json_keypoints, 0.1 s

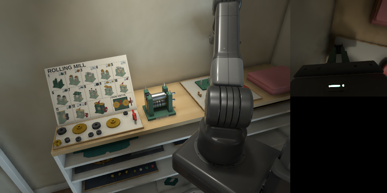R 360 -654 70, 7 -26 -96, -97 22 -13, 15. Camera -110 457 629, 63 -55 -55, -70 -71 -9
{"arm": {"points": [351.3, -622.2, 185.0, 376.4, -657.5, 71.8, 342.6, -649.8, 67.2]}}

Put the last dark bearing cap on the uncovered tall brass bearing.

{"arm": {"points": [352.7, -577.7, 209.7, 374.5, -608.8, 95.4, 354.8, -606.8, 92.9]}}
